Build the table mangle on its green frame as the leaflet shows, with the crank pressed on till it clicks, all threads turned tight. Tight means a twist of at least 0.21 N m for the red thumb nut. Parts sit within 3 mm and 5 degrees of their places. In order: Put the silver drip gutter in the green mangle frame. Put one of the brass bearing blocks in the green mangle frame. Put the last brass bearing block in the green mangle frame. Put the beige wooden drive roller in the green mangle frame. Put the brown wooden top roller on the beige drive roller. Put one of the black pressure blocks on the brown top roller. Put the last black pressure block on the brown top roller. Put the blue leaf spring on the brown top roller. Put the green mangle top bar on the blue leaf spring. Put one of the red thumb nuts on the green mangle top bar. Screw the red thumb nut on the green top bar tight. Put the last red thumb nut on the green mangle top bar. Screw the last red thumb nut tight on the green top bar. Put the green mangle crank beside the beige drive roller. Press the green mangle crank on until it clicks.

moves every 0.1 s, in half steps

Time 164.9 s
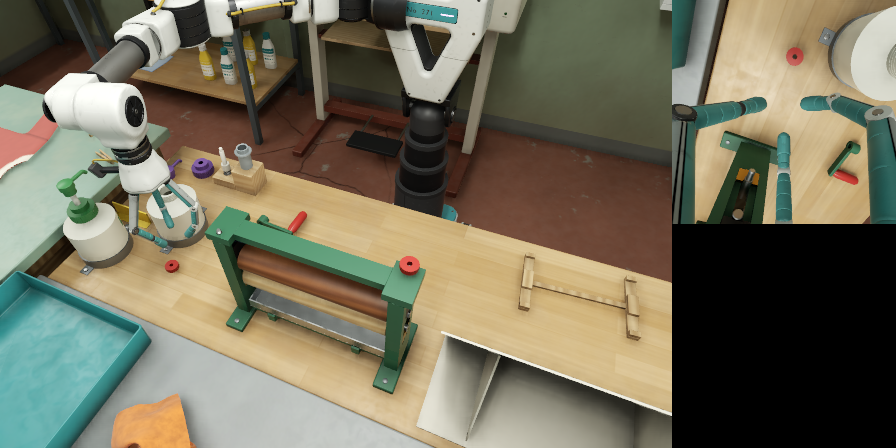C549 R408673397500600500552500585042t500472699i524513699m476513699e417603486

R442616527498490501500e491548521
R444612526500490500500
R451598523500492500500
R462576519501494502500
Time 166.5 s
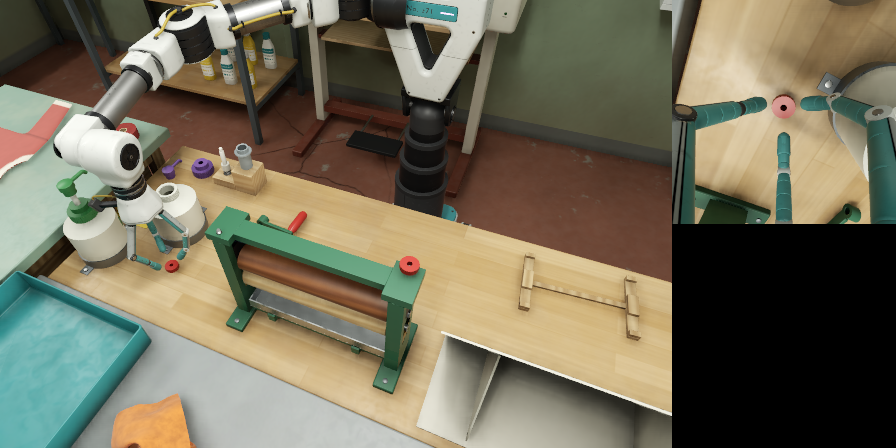C549 R396696402500600500547500588042t500472699i524513699m476513699e415613490

R502518499
R502532499
R502540499
R503536501
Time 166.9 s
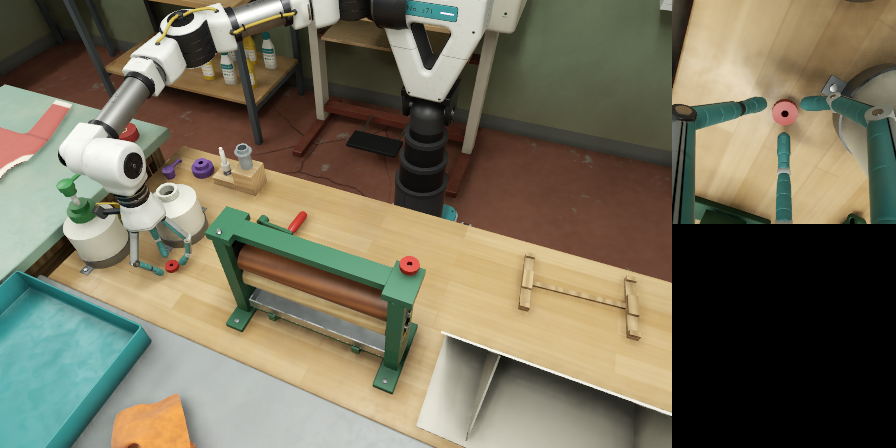C549 R396702402500600500547500588042t500472699i524513699m476513699e416615489

R503526503t500502500i498499500m502499500
R503512501499500498500t500508500i493496500m507496500
Rt500503499i496498499m504498499
R503500501t500515496i481489494m519489494
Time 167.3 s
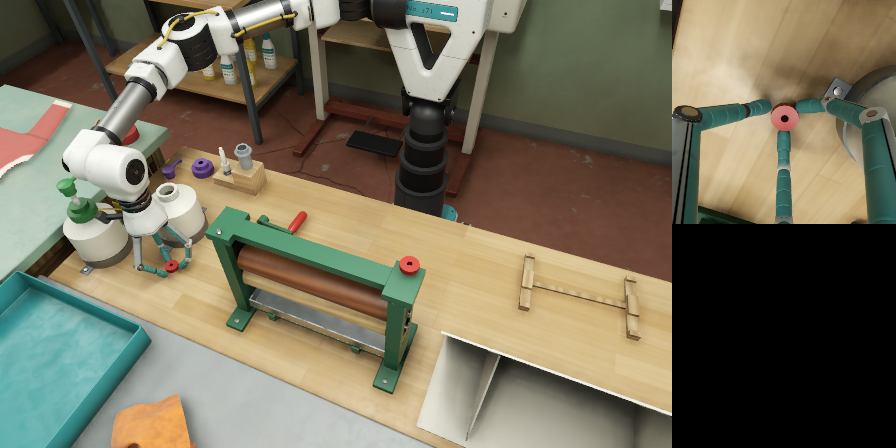C549 R396704402501600500547500588031t500478699i519511699m481511699e416617488

Rt500503500i498499500m502499500
Rt500499501i500500501m500500501
Rt500514496i481489493m519489493
Rt500529488i463479481m537479481
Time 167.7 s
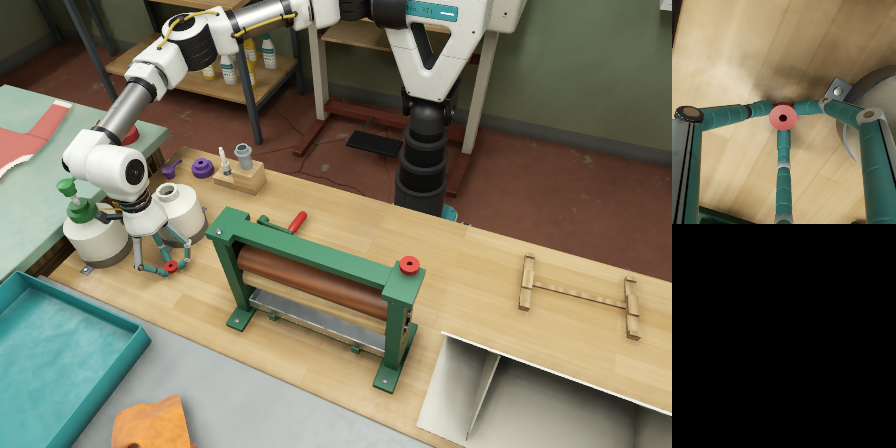C549 R396704402501600500547500588024t500481698i516509698m485509698e416617488

Rt500536484i456475475m544475475
Rt500533485i458476476m542476476
Rt500531486i458474475m543475475
R504488500501498502500t500531487i457473475m544474475
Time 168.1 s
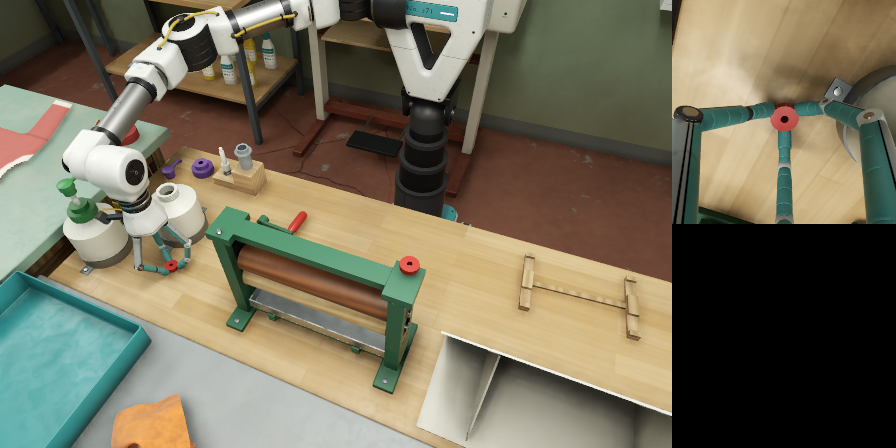C549 R396705402501600500547500588022t500483697i515509698m485509698e416617488

R506476500501494502500i457473474m544474474
R513456495500478500500
R522438489500460500500
R531422481500436500500
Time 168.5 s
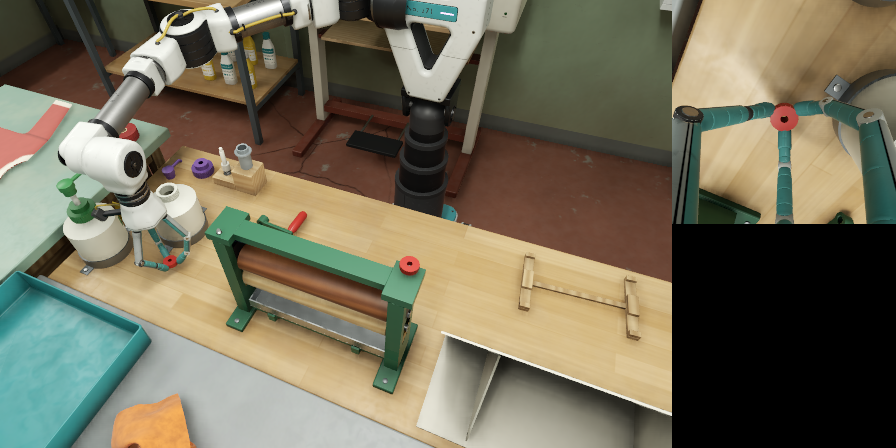C549 R398698401500600500534500594022t500483697i515509698m485509698e416615488

R540414476500416500500
R545410472500404500500
R549410470500398500500
R549410470500398500500
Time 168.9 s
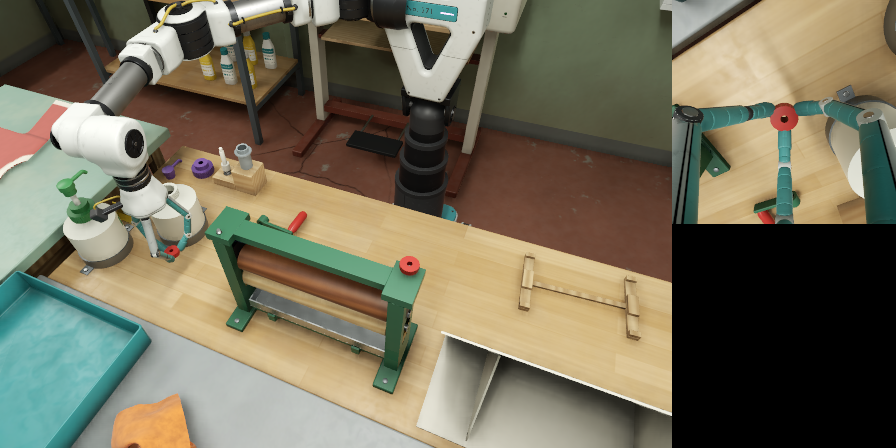C549 R405684396500600500480500598022t500483697i515509698m485509698e417609485

R549410472500398500500
R549410472500396500500
R549410470500396500500
R549410470500396500500
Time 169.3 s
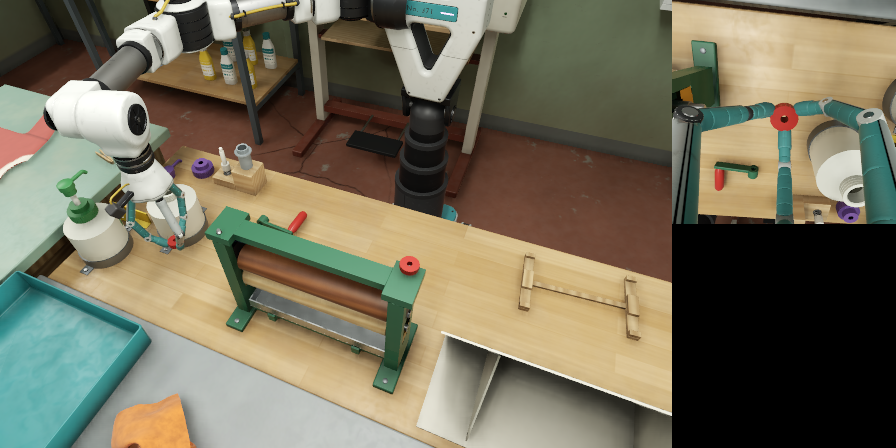C549 R412671392500600500434500575022t500483697i515509698m485509698e419603481

R549410470500396500500
R549412470500396500500
R549410470500396500500e527458464
R549410472500398500500i456474474e529456463
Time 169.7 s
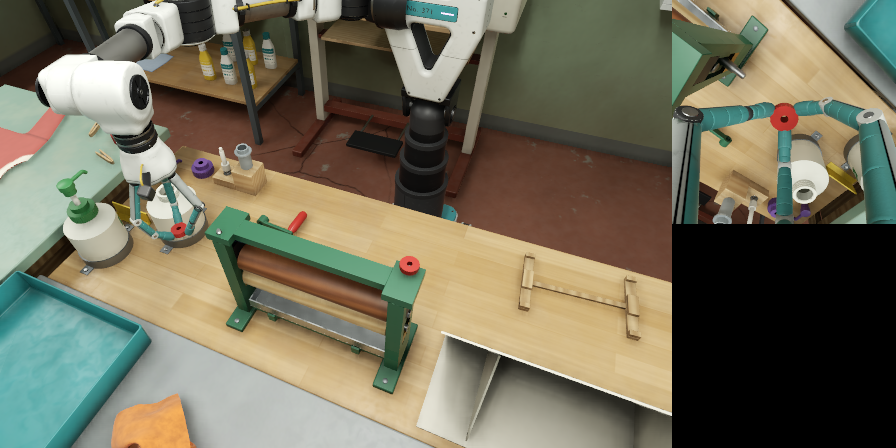C549 R420655386500600500402500518022t500483697i515509698m485509698e423596475

R551412472500398500500
R552418469500396500500
R557426465500396500500
R564442460500398500500
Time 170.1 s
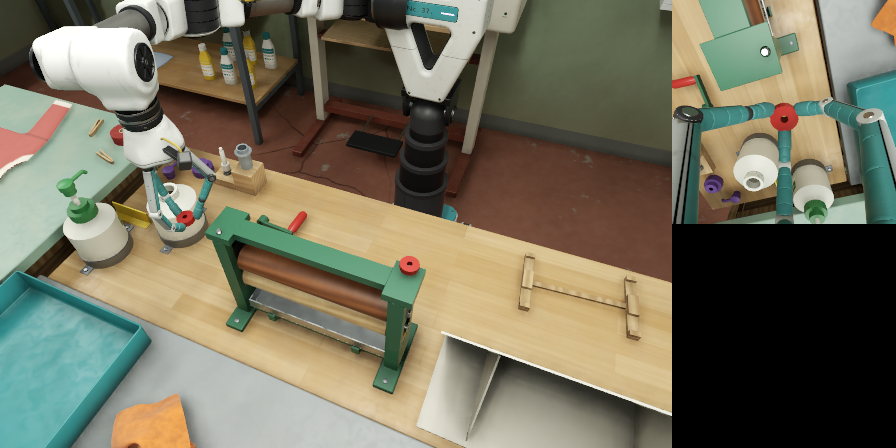C549 R428642380500600500408500460022t500483697i515509698m485509698e428589469

R570456458500404500500
R561472464500422500500
R547484473500442500500t500530488m544474473
R528490485500466500500
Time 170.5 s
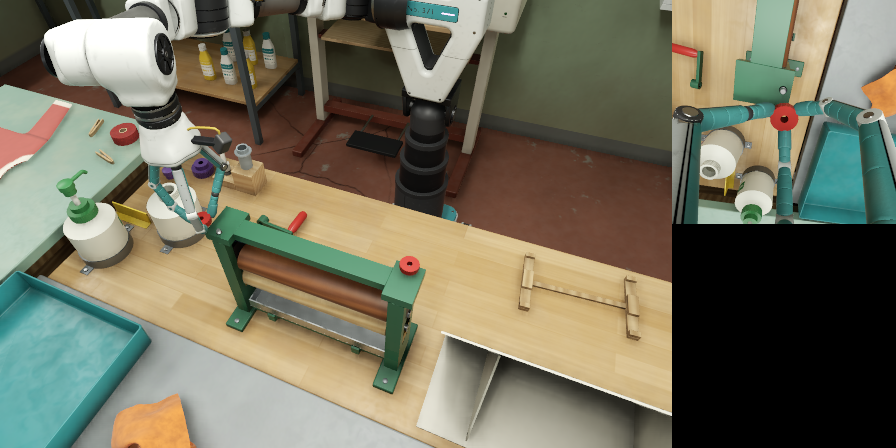C549 R438638374500600500433500426022t500483697i515509698m485509698e434587462

hold
hold
hold
hold
R510500503499500503500
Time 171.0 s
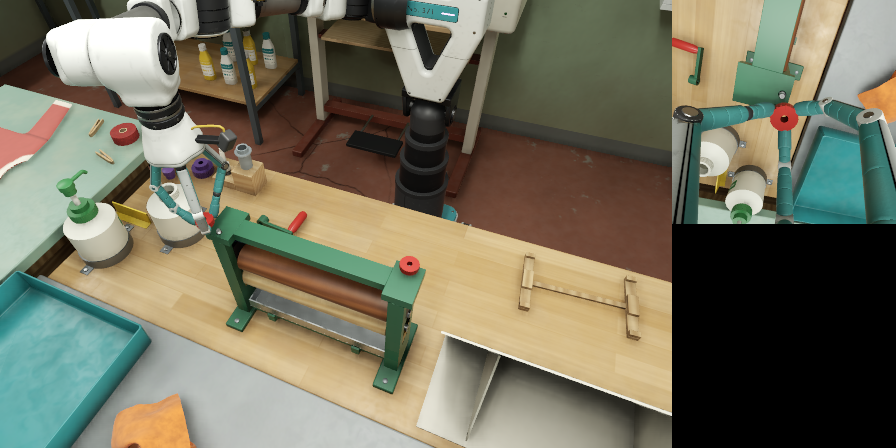C549 R438637374500600500436500423022t500483697i515509698m485509698e435586461

R518504502497500503500
R524508501496500506500i455474473
R529510502
R522512502497500503500
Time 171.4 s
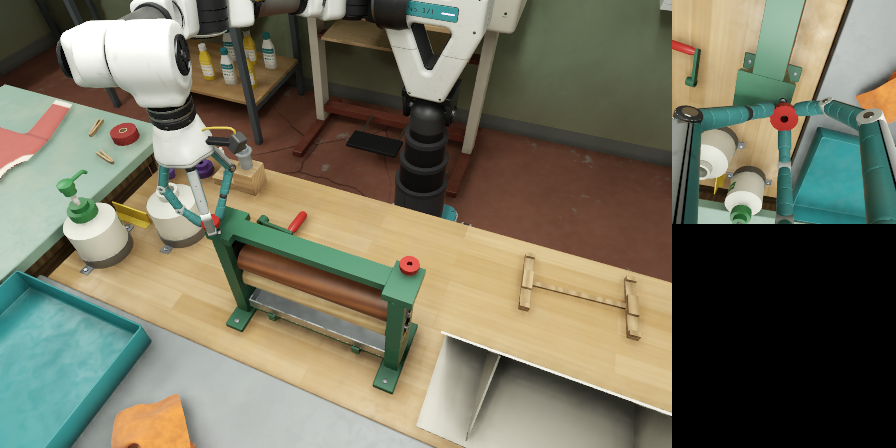C549 R441639374498600498437497423022t500483697i515509698m485509698e434587462

R513512501
R507510502
R504506500
hold
